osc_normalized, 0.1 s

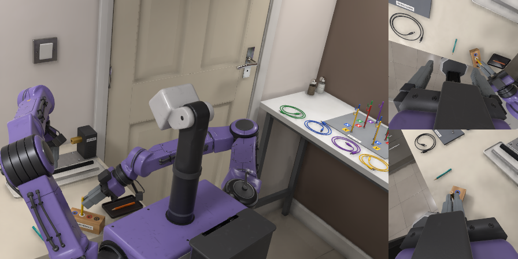R 461 -40 88, 37 64 -67, 86 -50 0, 7. L 502 106 241, 0 0 -100, 0 -100 0, 94. Camera -627 780 1135, 57 -66 -49, -70 -70 13

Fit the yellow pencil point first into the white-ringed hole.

[0.000, 0.000, -0.012, 0.000, 0.000, 0.000, 1.00, 0.000, 0.000, 0.000, 0.000, 0.000, 0.000, -1.00]
